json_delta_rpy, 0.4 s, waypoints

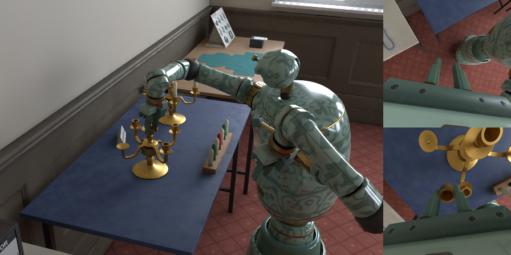R 552 -194 259, 10 -12 -99, -75 -66 1, 30. L 334 351 383, 14 -41 -90, -94 -34 1, 26. Base. Camera 747 1217 985, -22 -87 -45, -97 23 3

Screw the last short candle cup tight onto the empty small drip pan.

{"right": {"position": {"x": 41.6, "y": -13.6, "z": 14.9}, "rotation": {"roll": 0.6, "pitch": 0.8, "yaw": 25.0}, "grip": 0.00}, "left": {"position": {"x": 0.5, "y": 0.4, "z": -0.4}}}
